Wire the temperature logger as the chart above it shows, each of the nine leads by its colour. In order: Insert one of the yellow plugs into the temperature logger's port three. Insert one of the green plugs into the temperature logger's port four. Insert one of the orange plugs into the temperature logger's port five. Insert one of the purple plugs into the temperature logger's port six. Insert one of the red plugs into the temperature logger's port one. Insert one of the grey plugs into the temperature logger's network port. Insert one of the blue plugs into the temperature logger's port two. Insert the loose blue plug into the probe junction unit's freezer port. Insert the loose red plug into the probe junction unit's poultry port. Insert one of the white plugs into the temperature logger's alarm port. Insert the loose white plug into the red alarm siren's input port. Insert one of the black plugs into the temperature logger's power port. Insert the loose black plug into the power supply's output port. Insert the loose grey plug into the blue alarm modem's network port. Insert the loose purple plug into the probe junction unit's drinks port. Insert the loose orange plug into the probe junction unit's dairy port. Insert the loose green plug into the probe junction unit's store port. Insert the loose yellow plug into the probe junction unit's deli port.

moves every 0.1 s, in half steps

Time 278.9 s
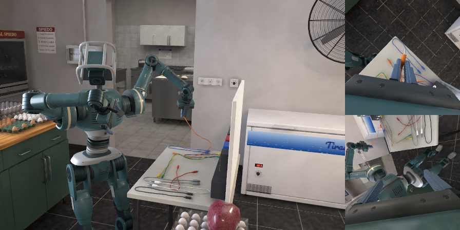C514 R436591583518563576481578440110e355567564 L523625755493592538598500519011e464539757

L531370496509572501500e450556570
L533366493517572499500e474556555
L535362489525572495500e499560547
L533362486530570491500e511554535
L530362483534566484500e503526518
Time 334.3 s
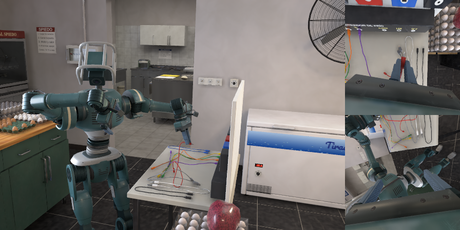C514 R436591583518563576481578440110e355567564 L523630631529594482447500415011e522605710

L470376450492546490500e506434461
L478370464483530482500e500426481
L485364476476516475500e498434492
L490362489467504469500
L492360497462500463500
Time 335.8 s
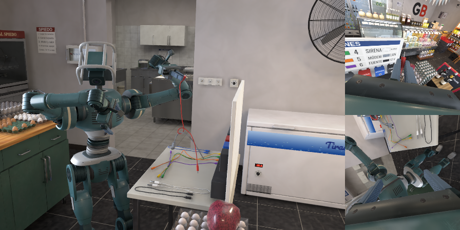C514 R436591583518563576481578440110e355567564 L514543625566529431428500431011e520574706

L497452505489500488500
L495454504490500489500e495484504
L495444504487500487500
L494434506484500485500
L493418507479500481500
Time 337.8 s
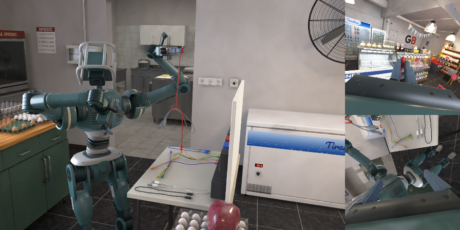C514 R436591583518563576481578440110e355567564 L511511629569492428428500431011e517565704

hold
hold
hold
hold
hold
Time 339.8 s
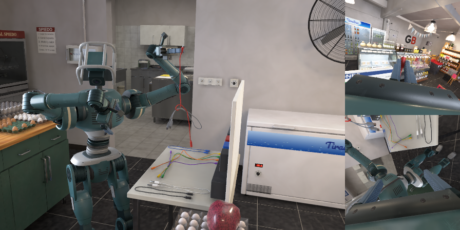C514 R436591583518563576481578440110e355567564 L511511629569492428428500431011e517565704

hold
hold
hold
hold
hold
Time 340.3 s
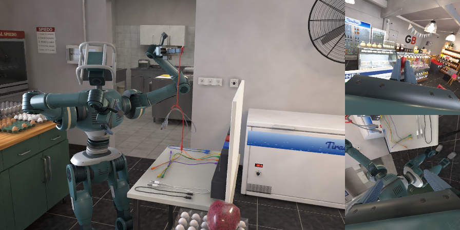C514 R436591583518563576481578440110e355567564 L511511629569492428428500431011e517565704

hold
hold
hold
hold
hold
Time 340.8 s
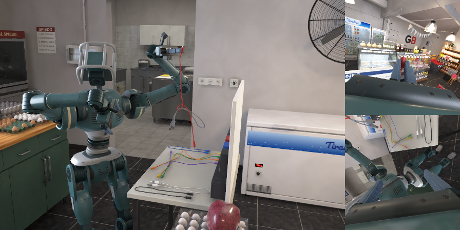C514 R436591583518563576481578440110e355567564 L511511629569492428428500431011e517565704

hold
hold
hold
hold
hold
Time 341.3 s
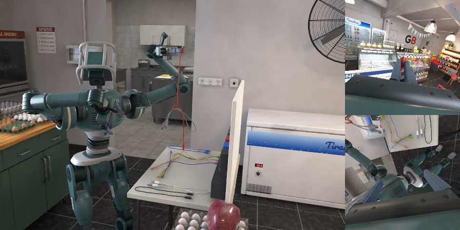C514 R436591583518563576481578440110e355567564 L511511629569492428428500431011e517565704

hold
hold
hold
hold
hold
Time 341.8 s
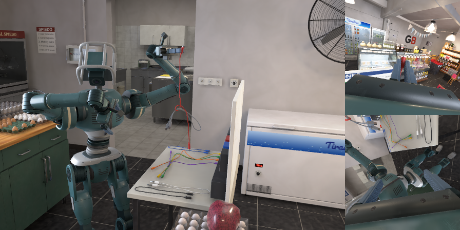C514 R436591583518563576481578440110e355567564 L511511629569492428428500431011e517565704

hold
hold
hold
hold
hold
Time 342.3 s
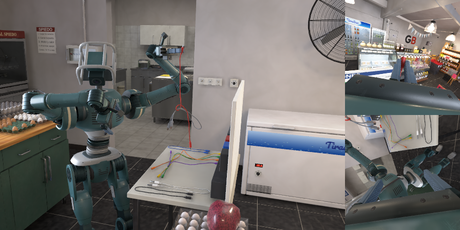C514 R436591583518563576481578440110e355567564 L511511629569492428428500431011e517565704

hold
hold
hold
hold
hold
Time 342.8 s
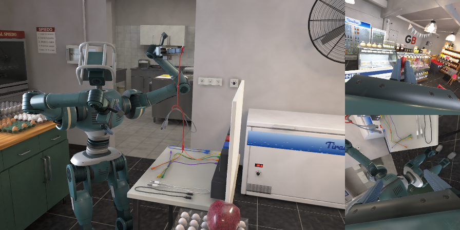C514 R436591583518563576481578440110e355567564 L511511629569492428428500431011e517565704

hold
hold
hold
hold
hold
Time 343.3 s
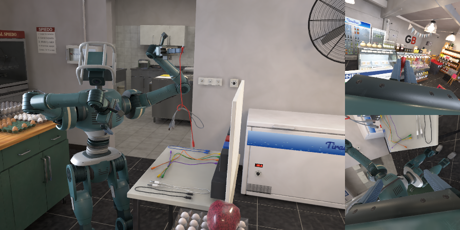C514 R436591583518563576481578440110e355567564 L511511629569492428428500431011e517565704

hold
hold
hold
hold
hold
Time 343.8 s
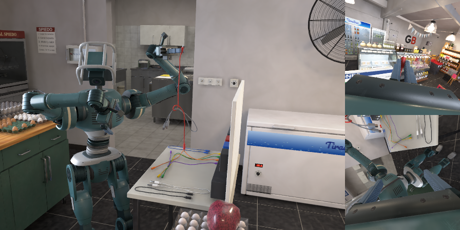C514 R436591583518563576481578440110e355567564 L511511629569492428428500431011e517565704

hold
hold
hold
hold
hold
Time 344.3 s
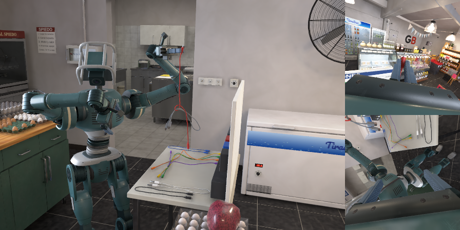C514 R436591583518563576481578440110e355567564 L511511629569492428428500431011e517565704

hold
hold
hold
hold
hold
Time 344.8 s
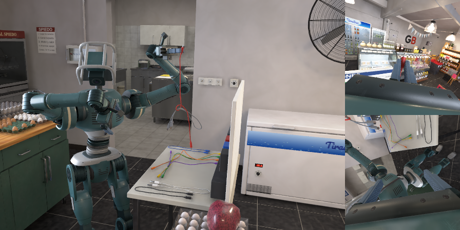C514 R436591583518563576481578440110e355567564 L511511629569492428428500431011e517565704

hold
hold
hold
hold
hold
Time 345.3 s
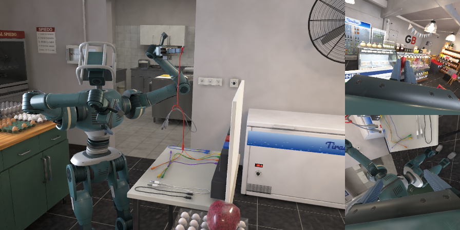C514 R436591583518563576481578440110e355567564 L511511629569492428428500431011e517565704

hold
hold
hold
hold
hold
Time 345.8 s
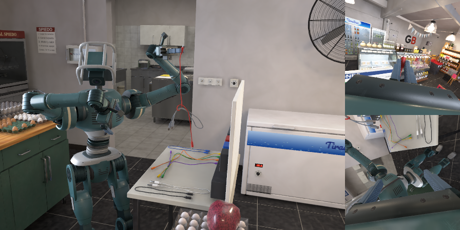C514 R436591583518563576481578440110e355567564 L511511629569492428428500431011e517565704

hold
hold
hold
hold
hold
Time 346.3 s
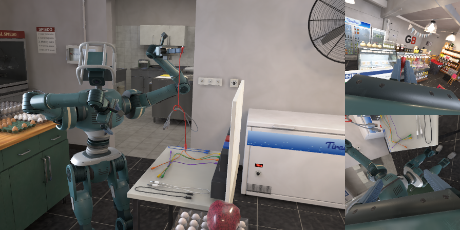C514 R436591583518563576481578440110e355567564 L511511629569492428428500431011e517565704

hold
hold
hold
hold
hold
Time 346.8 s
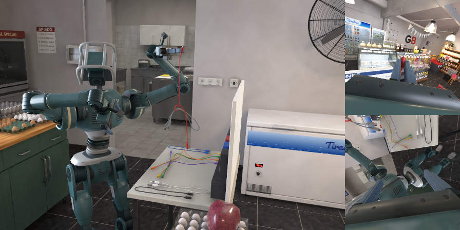C514 R436591583518563576481578440110e355567564 L511511629569492428428500431011e517565704

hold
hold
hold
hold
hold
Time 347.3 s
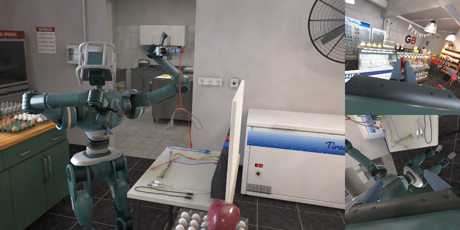C514 R436591583518563576481578440110e355567564 L511511629569492428428500431011e517565704

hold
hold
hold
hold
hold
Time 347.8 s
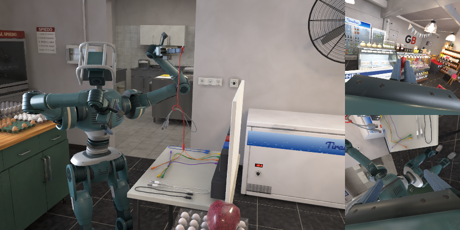C514 R436591583518563576481578440110e355567564 L511511629569492428428500431011e517565704

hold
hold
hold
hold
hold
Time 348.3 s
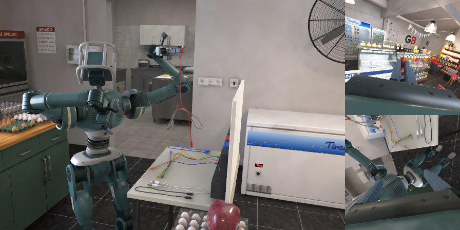C514 R436591583518563576481578440110e355567564 L511511629569492428428500431011e517565704

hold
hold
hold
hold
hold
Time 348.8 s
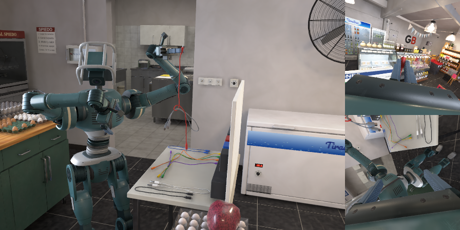C514 R436591583518563576481578440110e355567564 L511511629569492428428500431011e517565704

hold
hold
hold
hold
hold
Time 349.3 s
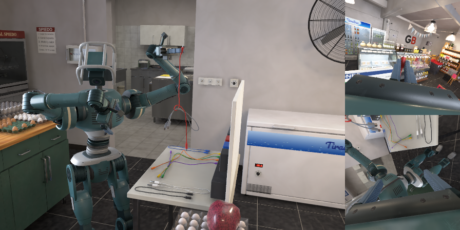C514 R436591583518563576481578440110e355567564 L511511629569492428428500431011e517565704

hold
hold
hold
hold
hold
